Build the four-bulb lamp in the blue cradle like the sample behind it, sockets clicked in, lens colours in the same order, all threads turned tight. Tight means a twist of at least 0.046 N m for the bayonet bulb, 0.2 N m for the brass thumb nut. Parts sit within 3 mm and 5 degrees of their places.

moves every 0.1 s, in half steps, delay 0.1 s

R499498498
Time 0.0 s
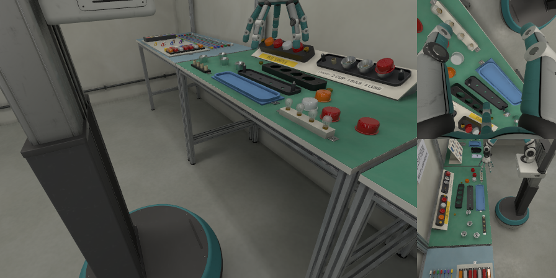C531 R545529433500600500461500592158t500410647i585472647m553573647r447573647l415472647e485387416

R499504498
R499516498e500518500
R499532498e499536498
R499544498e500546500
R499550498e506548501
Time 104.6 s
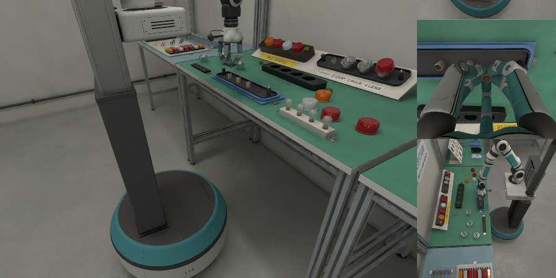C531 R522567518499600500546500589014t500485646i515495645m509512645r491512646l486495645e492409498

R556498406
R556498406
R556502406
R555508407
R547520420499500498500i491501495r506493494l507503496
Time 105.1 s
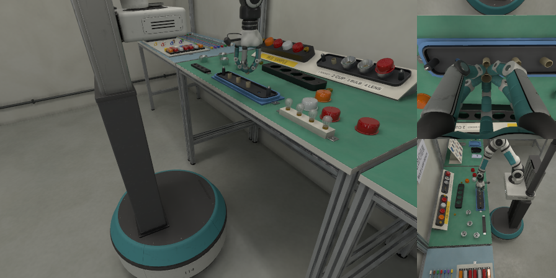C531 R539567489499600500546500589014t500485646i515495645m509512645r491512646l486495645e502411480

R536530439
R520534464
R506530485
R500518497
hold
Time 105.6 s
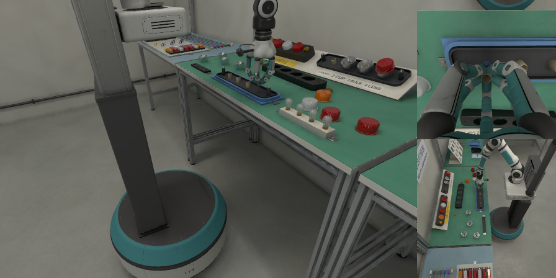C531 R546575478499600500546500589014t500484646i515495645m509512645r492512645l486495645e509418475

hold
R499498498
R499502498
R499516498t500507496i491502495r505493496l506502497
R498530501
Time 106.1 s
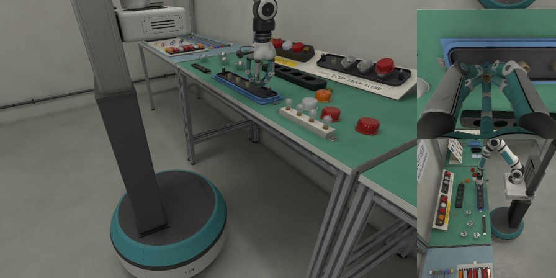C531 R546576478500600500546500589014t500484646i515495645m509512645r492512645l486495645e510418475

R500528500
R499520498
R497510500
hold
hold
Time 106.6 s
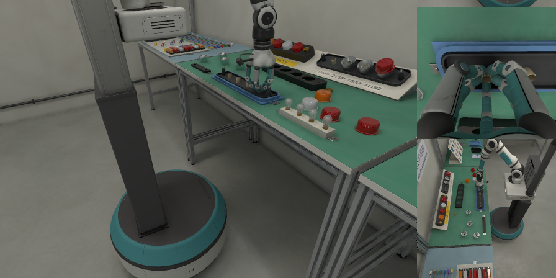C531 R546582478499600500546500589014t500485645i515495645m509512645r491512645l486495645e514423476

R499502498t500509495i488504494m493490494r507489493l510503495
Rt500516490i479507486m487482486r513481485l520506487
R499506498t500522485i471509478m483476477r518475477l528509479
R499510498i471508477m483476477r518475477
R499514498t500522485l527510480
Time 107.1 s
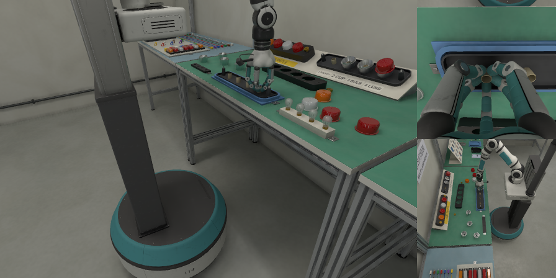C531 R546582478500600500546500589012t500485645i514496645m508511645r492511645l487495645e514423476

R499522498i472508478m483477479r516475478
R499528498t500521486i472509478m482477478r517475477l529511477
R499532498
R499532498
hold
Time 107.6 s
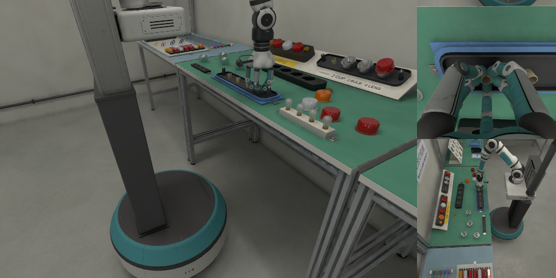C531 R546583478500600500546500589011t500486645i514497644m508511644r493511644l487495644e515424476

R497532500
hold
R497530500t500516490i478506485m486482485r513481485l522508485
R497522500t500506497i492502496m495493496r505493496l508503496
R497512500t500499500i499500500m500500501r500500501l500501500
R497506500i500500499m500501500r499500500l500501500
R497500500i500500499r500500499l500500499
R499498498t500500499m500500499r500500499l500500499
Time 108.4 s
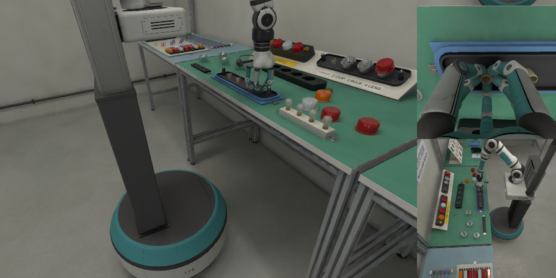C531 R546583478500600500546500589015t500483645i516496644m509512645r492513645l486494645e515424476

R499496498t500498499i502500500m501502499r499502499l498500499
R499482498t500492500i507497501m505507500r494507500l492498500
R497464500t500486501i513495501m508512501r490512501l485497501
R497446500t500486502i514494502m509512502r490512502l485496502
R497440500t500488501i513495502m508512502r491511502l486496502
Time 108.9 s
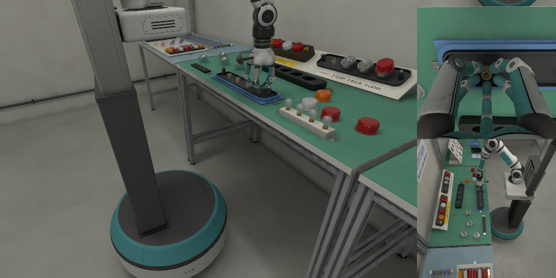C531 R546578478500600500546500589036t500472645i525493645m515520645r485521645l476492645e510418475

R499454511t500489500i512496501m507510501r492510501l488496501
R496476528t500489501i512496501m507510501r493510501l489496501
R494490555t500491500i510497500m506509500r494508500l490497500
R492496577t500494500i506498500m504506500
R489498594r498503500
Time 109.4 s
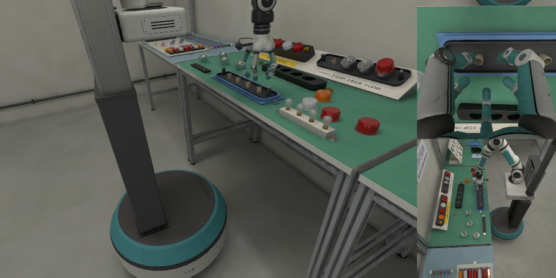C531 R545569487500600500546501589071t500456646i542487647m526535646r475535646l458486647e504414482

R488500603
R488500605
R488500605
R488498605
R490498604
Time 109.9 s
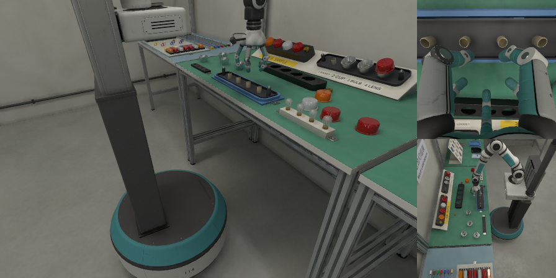C531 R543570513500600499546501589076t500454646i544486647m527537646r473537646l456486646e502415495

R488500603
R490500604
R490498604
R488498603
R488500603
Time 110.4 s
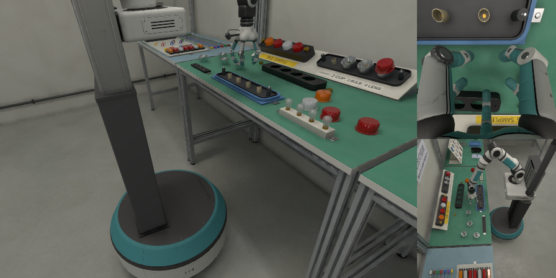C531 R540570543500600499546501589076t500454646i544486647m527537646r473537646l456486646e498420510

R490502601
R490510591
R490516576
R496522546
R499522521
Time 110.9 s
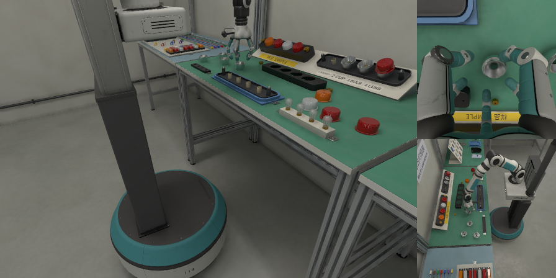C531 R537572570500600499546501589076t500454646i544486647m527537646r473537646l456486646e495429524

R499514506
hold
hold
hold
R499514496t500503500i497501500m498497500r502498500l503501500
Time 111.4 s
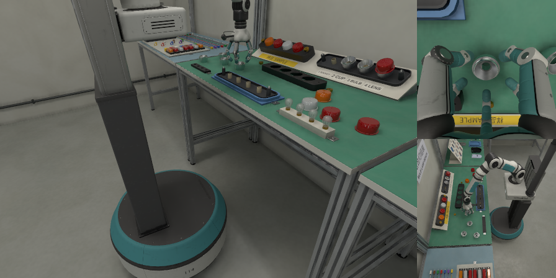C531 R537575573500600500546500589076t500454646i544486647m527537646r473537646l456486646e496432526

R498528494t500506500i493502500m496495500r504495500l506502500
R499530496t500509500i490503500m494492500r506492500l509503500
R500522497t500510500i489503500m494491500r506491500l510503500
R499510498t500508500i493502500m496494500r504494500
Rt500503500i495502499m497496499r503496499l505502499
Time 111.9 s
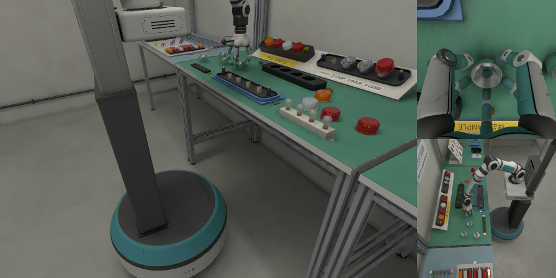C531 R537582572500600500546500589058t500463646i535489647m522530646r479530646l464488646e498436528

Rt500505498i492503496m495493497r505493497l508503497
R499494496t500507497i489504495m493490496r507491496l511504496
R499474493m494491496l510503496
R499452486r506492496
R499442463t500505498
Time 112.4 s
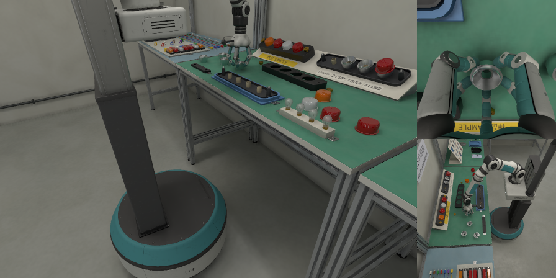C531 R537580572500600500546500589050t500467646i531490646m519527646r481527646l468490646e497434527

R499442440
R501454416
R500470402
R499484394
R500492392
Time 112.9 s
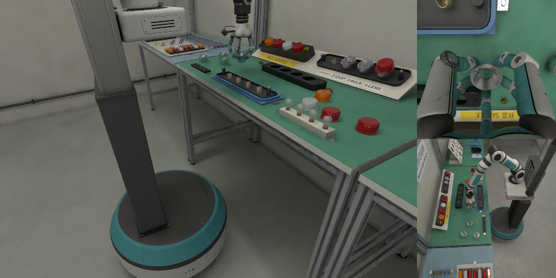C531 R537567551500600500546500589050t500467646i531489646m519527646r481526646l468490646e495418512

R500496392
R500498392
R500498392
R500498392
R500500392
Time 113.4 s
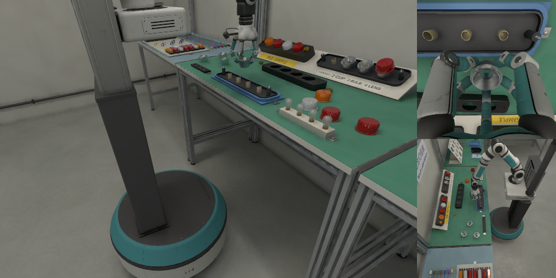C531 R537566525500600500546500589050t500467646i531489646m519527646r481526646l468490646e497413500

R499500394
R499504404
R499510420499500498500
R500518447
R500520474
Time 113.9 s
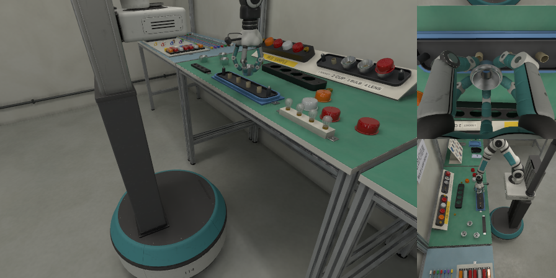C531 R537568496500600500546500589050t500467646i531489646m519527646r481526646l468489646e501412485

R499512493
R499504498
hold
R499498498
R499502498
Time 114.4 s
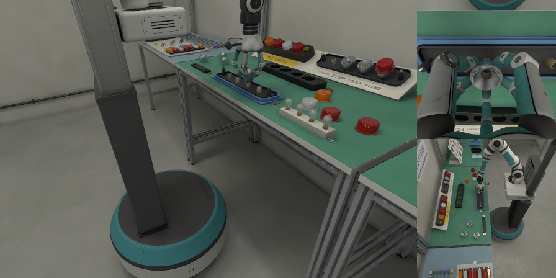C531 R537571495500600500546500589050t500467646i531489646m519527646r481526646l468490646e502413485

R499522498
R499540498
R499538498
R499524498
R497510500
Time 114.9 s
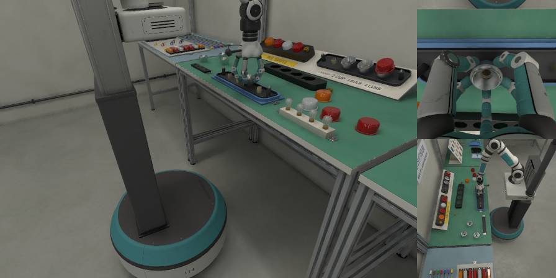C531 R537579495500600500546500589050t500467646i531489646m519527646r481526646l468490646e508419487

Rt500506498i491504497m496492497l510502497
hold
hold
Rt500503499i495502499m498496499r503496499l505501499
R500498497t500501500i499500500m499500500r500500501l500501500
Rt500499500i501500500m500501500r500501500l499500500
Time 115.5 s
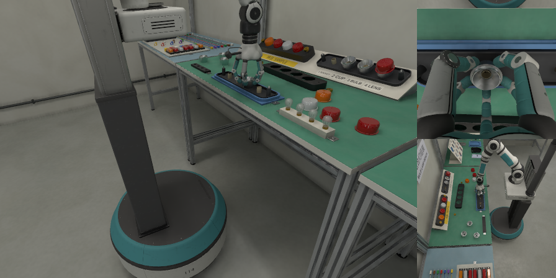C531 R537579495500600500546500589050t500467646i531489646m520527646r481526646l468489646e509419487

R499498498r500500499
Rt500499499m501500499r499500499l499499499
R499496498t500499500i501500500m501501500r499501500
R499482498t500495500i505498500m503504500r497504500l495498500
R498464501t500491501i510497500m505507501r495508501l492498501
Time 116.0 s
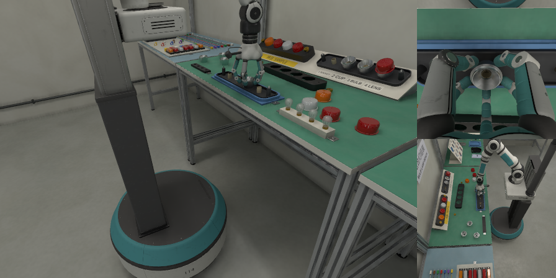C531 R537579495500600500546500589054t500465646i533489646m521528646r479528646l466489646e508419487

R494456512t500491501m505508501r495508501l492498501
R490458530r496506500
R488468560m502503500l497499500
R486482587t500499500i502500500
R482492600i501500500r499501500
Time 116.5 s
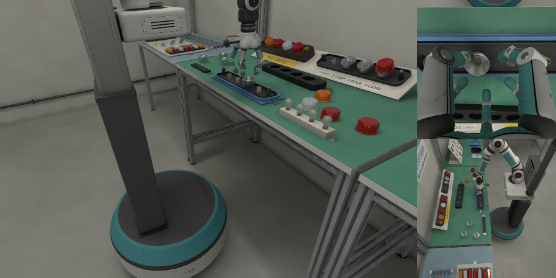C531 R536569502500600500546500589074t500455647i543486646m526537647r474536646l457486646e500412490

R478498606
R478498606
R480498604
R480498604
R480500604
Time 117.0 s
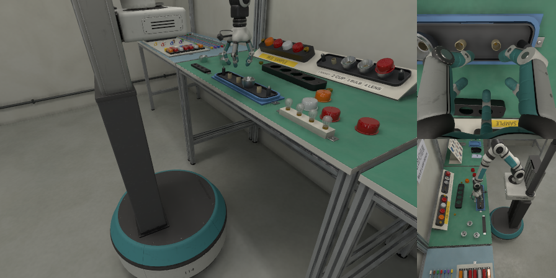C531 R531568532500600499546501589075t500454647i543486646m526537647r473537646l457486646e494414505

R480498604
R480498604
R481498603
R480498602
R480498604
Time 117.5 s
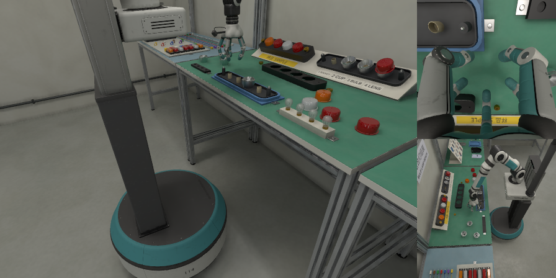C531 R525568565500600499546501589075t500454647i543486646m526537647r473537646l457486646e488422522

R480498604
R480500604
R480502602
R483510589
R487520571
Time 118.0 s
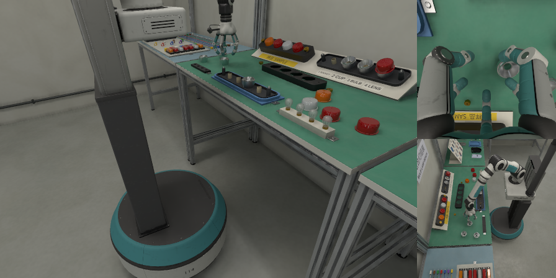C531 R520569591500600499546501589075t500454647i543486646m526537647r473537646l457486646e485430533

R492528542
R497526515
R498514501
hold
hold
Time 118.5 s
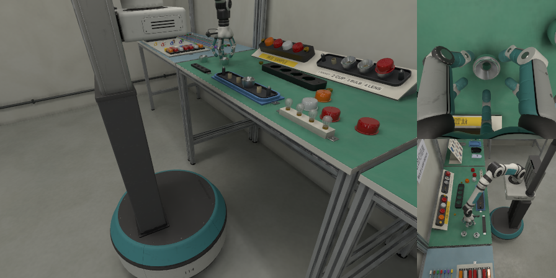C531 R518575602500600500546500589075t500454647i543486646m526537647r473537646l457486646e484439540

hold
R500514497t500504500i497501500m498497500r502498500l503501500
R499530496t500507500i494502500m496494500r504495500l506502500
R499532496t500510500i491503500m494492500r506492500l509503500
R499522496t500511500i489504500m494491500r506491500l511503500
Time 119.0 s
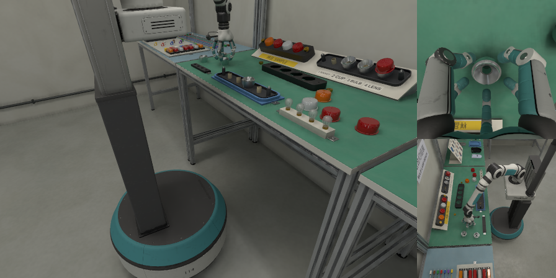C531 R518580602500600500546500589066t500460647i540487646m524533647r475534646l460487646e485441541

R498510497t500505500i490503500m497496500r506491500l510503500
Rt500505500i496502500m497496500r502496500l505501500
Rt500502500i499500500m499498500r501500500l501500500
R500496497t500505498i494502498m496494498r503496498l504502498
R501476494t500508497i489503496m494490496r507492496l509503496
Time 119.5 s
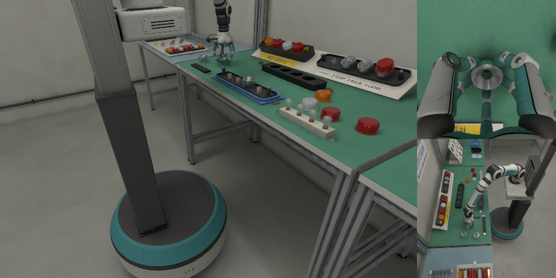C531 R518582602500600500546500589053t500467647i533490647m520529647r479528647l468489647e485443542

R500452487t500510496i487504494m492488494r508489495l512504495
R500436464500502500500
R500436442r507491496l510503496
R500448419500502500500i488503496r508491496
R503464402
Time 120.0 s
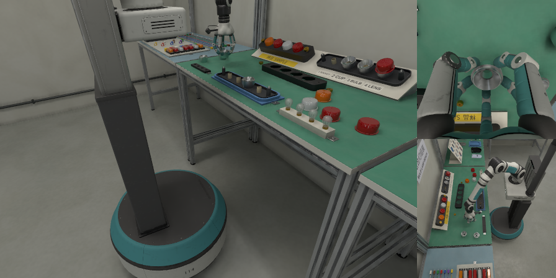C531 R518569593500600500547500588050t500468647i531490646m519527646r480527646l470490646e484432535

R502480395500502500500
R504490394498504501500
R502494392498504501500
R502498392
R502498392500502500500
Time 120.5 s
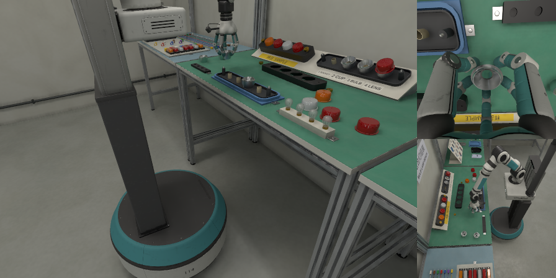C531 R519565564500600500549500587050t500468647i532490646m520527646r480527646l470490646e485418521

R502498392
R502498392499504498500
R503500396
R501508413498502501500
R501516436498502501500
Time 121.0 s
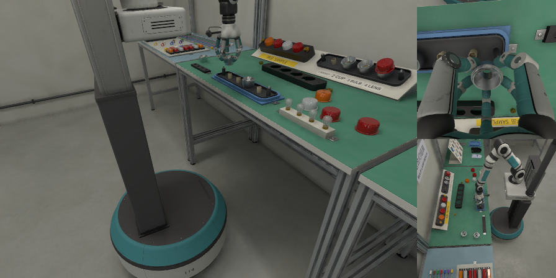C531 R520566535500600501551499586050t500468647i532490646m520527646r480527646l470490646e487411507

R500524464
R499526486
R499516496
hold
hold
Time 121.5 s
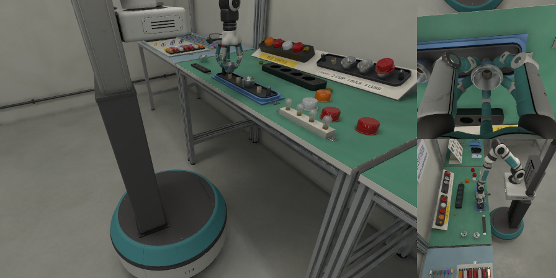C531 R520571529500600500552500585050t500468647i532490646m520527646r480527646l470490646e492413506

R500520497
R499542496
R499540496
R499524498
Rr509492495l510504496
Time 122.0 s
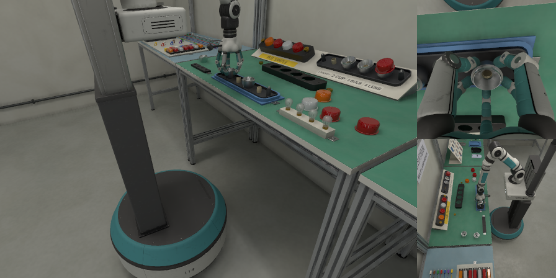C531 R520579529500600500552500585050t500468647i532490646m520527646r480527646l470490646e497419510

R499500498
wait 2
Rt500507497i491502496m495492497r506494497l508502497
R500498497t500502499i497501499m498497499r502498499l503501499
Rt500499500i501500500m500501500r499500500l499500500
hold
Rt500499500m500501500r500501500l499500500
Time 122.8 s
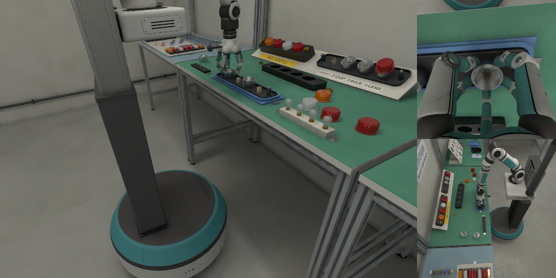C531 R520579529500600500552500585053t500466647i533489647m521529647r480528646l469490646e497419510

R499494498t500499500i501500500r500501500l499500500
R499480498t500497500i503499500m502502500r499503500l497499500
R499466498t500493500i507497500m504505500r496506500l494498500
R495458504t500491500i509497500m506507500r494508500l491497500
R491456515t500492500m505506500l491497500
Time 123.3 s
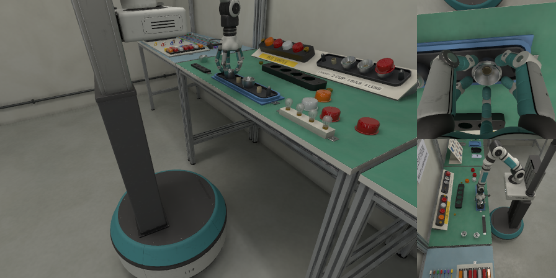C531 R520575529500600500552500585060t500462647i536488647m522531647r478531646l465489646e495416508

R484468538t500495500m503504500
R476482564i502499500
R471492583500498500500
R465498593
R463498597
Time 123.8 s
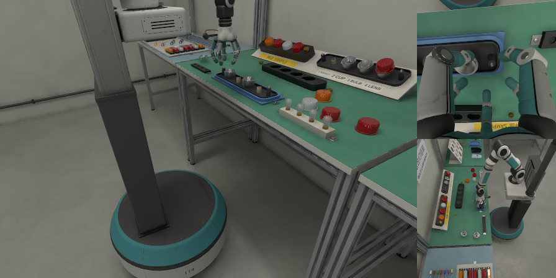C531 R515568543500600500552500586076t500454647i543486647m527537647r473537646l457486646e486413512

R463498597
R465498595
R466498597
R465498598501498502500
R463498597
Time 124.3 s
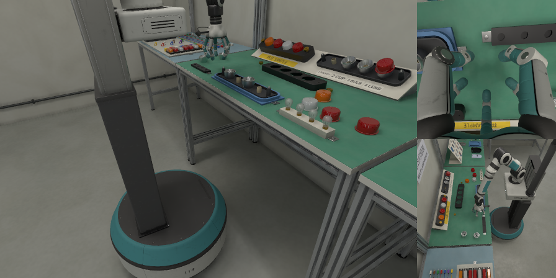C531 R506568570500600499551500586076t500454647i543486647m527537647r473537646l457486646e479418525

R463498597
R463498597502498499500
R463498597
R465498595
R466498597
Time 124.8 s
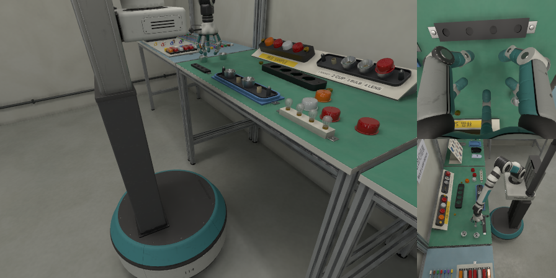C531 R496568598500600499550501587076t500454647i543486647m527537647r473537646l457486646e472427537

R467502594
R470512582503498500500
R476522564
R485526537
R493526513
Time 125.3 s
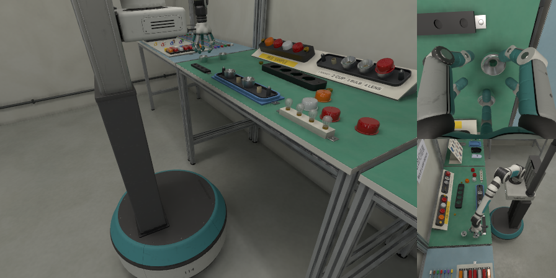C531 R487572623500600499549500587076t500454647i543486647m527537647r473537646l457486646e467444549

R497514502
R499502498
hold
hold
R500514497t500502500i498501500m498498500r500499500l501500500
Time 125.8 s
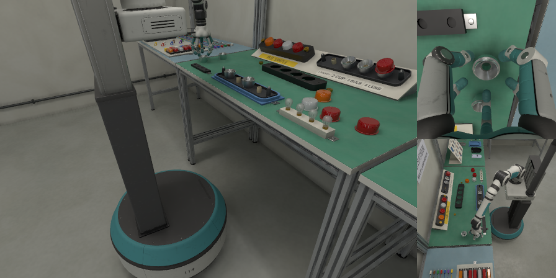C531 R487575624500600500549500587076t500454647i543486647m527537647r473537646l457486646e467445549

R499530496t500506500i495502500m496496500r502496501l505501501
R499530496t500509500i492503500m495493500r505493500l508502500
R499520498t500510500i490503500m494491500r506492500l510503500
R499510498t500506500i489503500m494491500r507491500l511504500
Rt500506500i495502500m497495500r503496500l505502500
